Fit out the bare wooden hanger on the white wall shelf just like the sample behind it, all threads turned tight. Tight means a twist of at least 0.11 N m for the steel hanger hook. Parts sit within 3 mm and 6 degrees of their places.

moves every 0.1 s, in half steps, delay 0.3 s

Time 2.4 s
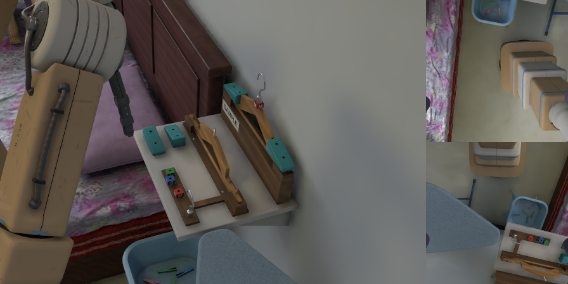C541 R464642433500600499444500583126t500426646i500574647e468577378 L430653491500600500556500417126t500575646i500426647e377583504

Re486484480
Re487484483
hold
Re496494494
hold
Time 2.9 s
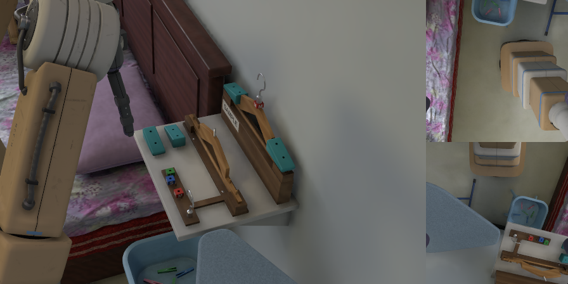C541 R464642433500600499444501583126t500426646i500574647e466575376 L430653491500600500556500417126t500575646i500426647e377583504

hold
hold
B500501498
B499503492
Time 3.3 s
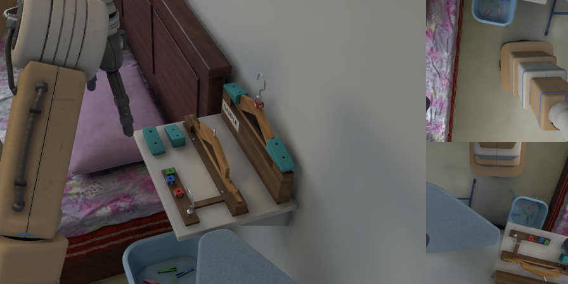C541 R464642433500600499444501583126t500426646i500574647e465573374 L430653491500600500556500417126t500575646i500426647e377583504

B497506483
B496509473
B495512464
B495515456
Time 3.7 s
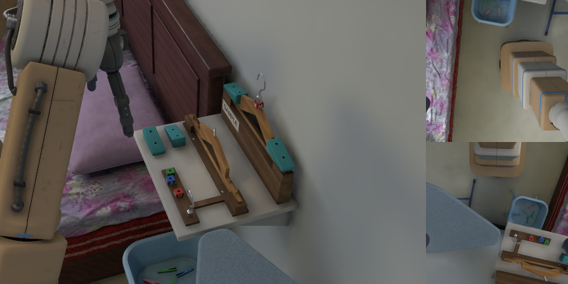C541 R464642433500600500445500584126t500426646i500574647e464573373 L431653491500600500555500416126t500575646i500426647e378583505

B494518447
B492520440
B492523434
B492525429
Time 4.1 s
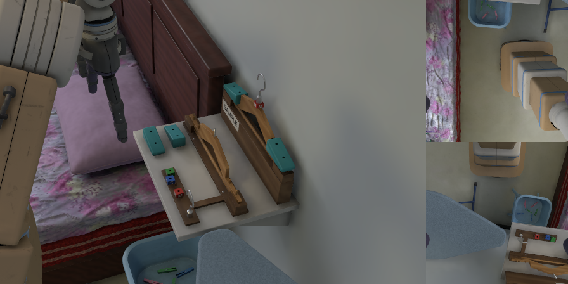C541 R463642430500600500454500589126t500426646i500574647e458573371 L436653492500600500546500411126t500575646i500426647e385583510

B491526425
B490527421
B490528419
B491528419
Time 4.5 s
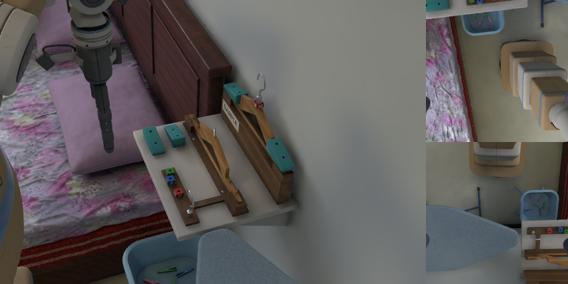C541 R462642425500600500472500596126t500426646i500574647e445573368 L447653490500600500528500404126t500575646i500426647e401583519

B491528419
B491527421
B491526424
B491524429
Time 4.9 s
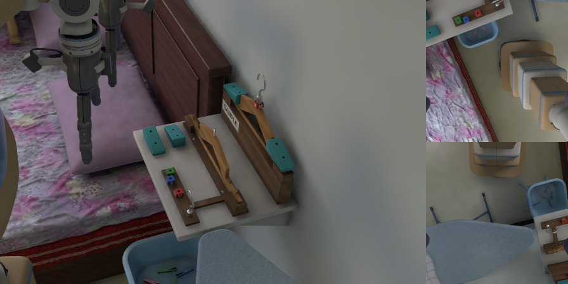C541 R459642419500600500496500600126t500426646i500574647e428573367 L460653486500600500504500400126t500575646i500426647e422583524

B492522436
B493520442
B494518449
B494515456
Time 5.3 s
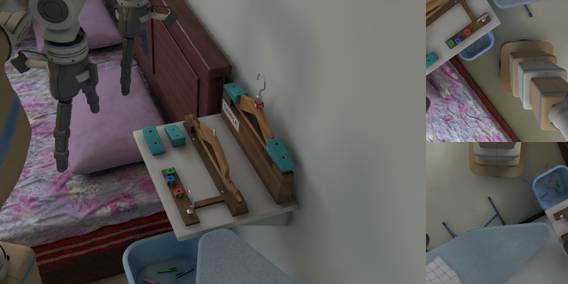C541 R454642413500600500521500598126t500426646i500574647e410573372 L472653478500600500479500402126t500575646i500426647e447583524

B495512464
B497508475
B498505485
hold
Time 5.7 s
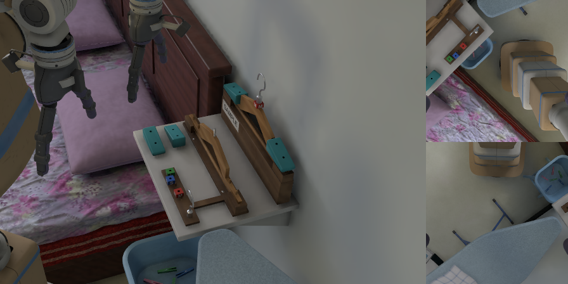C541 R451642411500600500535500594126t500426646i500574647e403573375 L478653473500600500466500406126t500575646i500426647e457583522

hold
hold
L496514511500498500500t500488500i500512500e500506513 B500500500
L497532527500496500500e495510526
